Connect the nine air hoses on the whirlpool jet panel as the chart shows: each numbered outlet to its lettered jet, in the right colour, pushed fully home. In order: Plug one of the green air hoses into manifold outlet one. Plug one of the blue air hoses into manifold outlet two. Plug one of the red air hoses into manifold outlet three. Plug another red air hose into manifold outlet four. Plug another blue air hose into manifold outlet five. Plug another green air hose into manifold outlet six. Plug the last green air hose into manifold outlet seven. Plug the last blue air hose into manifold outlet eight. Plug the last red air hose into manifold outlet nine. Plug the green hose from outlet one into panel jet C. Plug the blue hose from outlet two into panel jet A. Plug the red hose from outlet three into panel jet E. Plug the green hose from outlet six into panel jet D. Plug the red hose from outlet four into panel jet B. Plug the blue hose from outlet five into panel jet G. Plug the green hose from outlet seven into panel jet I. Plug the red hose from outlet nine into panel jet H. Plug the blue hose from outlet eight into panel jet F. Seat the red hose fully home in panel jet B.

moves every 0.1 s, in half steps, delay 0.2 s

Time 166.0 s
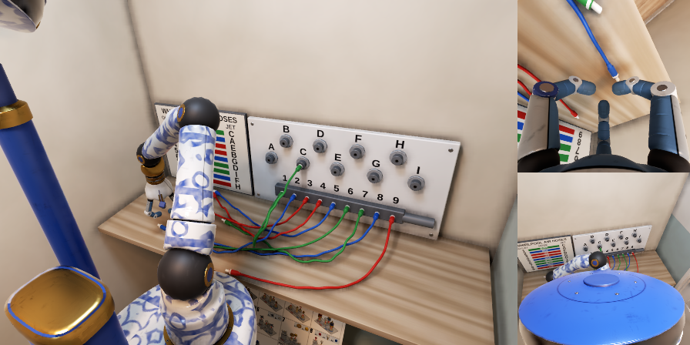C530 R399675490494598516402491515026t500479633i519511633m482510632e456571433

R503564488500498500500
R501564492
R500554497
R502538499
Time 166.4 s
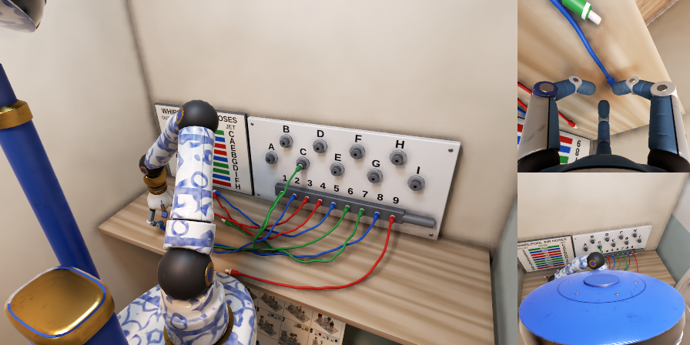C530 R400685487493598516401491515026t500479633i519511633m482510632e454574436

R502522499
R502510499
hold
hold
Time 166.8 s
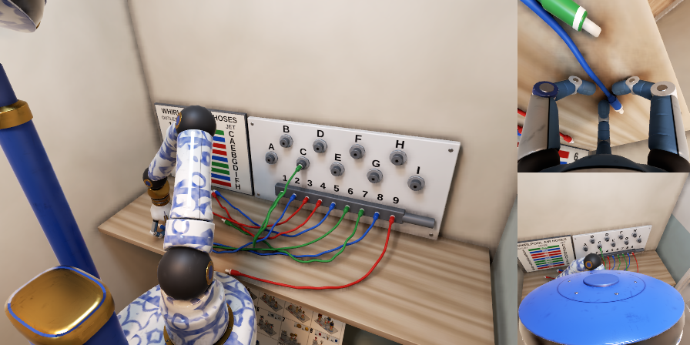C530 R400694487493598516401491514026t500479633i519511633m482510632e452578440

Rt500503500i498498500m502499500
Rt500505500i496497500m504498500
hold
Rt500504500i496498500m504497500
